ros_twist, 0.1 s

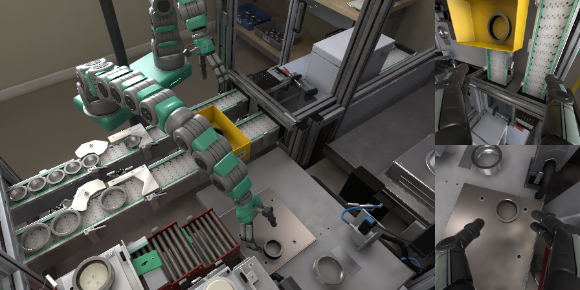R 974 -306 64, 59 1 -81, 1 -100 0, 80, tips 0 -49 145, 12 48 146, -12 48 146. L 521 7 259, 44 -10 -89, -85 27 -45, 126, tips 0 75 146, 12 -74 147, -12 -74 147. Camera 1103 -694 929, -41 51 -76, 78 62 0

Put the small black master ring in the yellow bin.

right_twist: {linear: {x: 0.066, y: -0.002, z: -0.089}, angular: {x: 0.00, y: 0.00, z: 0.00}}
right_gripper: {position: 0.069}
right_thumb: {thumb_x: 0.000, thumb_y: 0.009, thumb_z: 0.000}
right_index: {index_x: 0.000, index_y: -0.011, index_z: 0.000}
right_middle: {middle_x: 0.000, middle_y: 0.000, middle_z: 0.000}
left_twist: {linear: {x: 0.000, y: 0.000, z: 0.000}, angular: {x: 0.00, y: 0.00, z: 0.00}}
left_gripper: {position: 0.126}
left_thumb: {thumb_x: 0.000, thumb_y: 0.000, thumb_z: 0.000}
left_index: {index_x: 0.000, index_y: 0.000, index_z: 0.000}
left_middle: {middle_x: 0.000, middle_y: 0.000, middle_z: 0.000}
